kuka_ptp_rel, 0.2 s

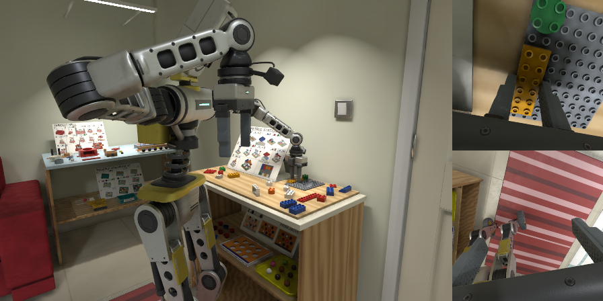R joints 107 75 -83 116 -75 109 -136, 349 -331 351, 0 0 -100, 0 -100 0, 110. L joints 79 80 -115 79 96 -55 55, 353 540 37, 0 0 -100, 85 -53 0, 31. Torso joints 478. Base. Camera 538 -841 442, -38 91 -18, 92 38 -2

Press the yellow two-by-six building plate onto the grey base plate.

R: PTP_REL {A1 0.02, A2 0.29, A3 0.03, A4 0.11, A5 0.01, A6 -0.01, A7 -0.17}
L: PTP_REL {A1 0.76, A2 0.87, A3 0.37, A4 1.23, A5 -0.97, A6 -0.84, A7 0.67}
L: GRIP(45.6)
